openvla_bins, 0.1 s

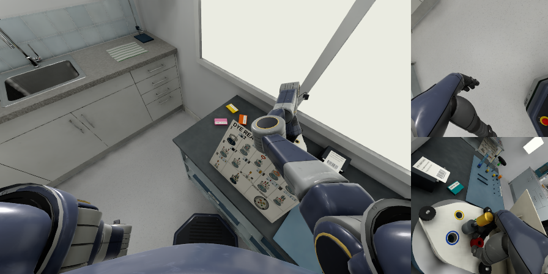R 398 4 712, -7 55 83, 39 78 -49, 12, tips 14 31 124, 24 56 125, 5 60 125, -10 43 56, -22 42 51. L -467 603 770, 43 79 44, 71 1 -70, 96, tips 15 12 123, 21 -106 124, 4 -106 125, -13 -107 122, -28 -104 102. Base. Camera 1570, 0 -57 -82

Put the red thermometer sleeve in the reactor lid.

128 128 128 128 128 128 0 128 122 130 128 130 128 128 132 130 128 128 128 128 128 128 128 128 128 128 128 128 255 128 128 128 128 128 128 128 128 128 128 128 128 128 128 128 128 128 128
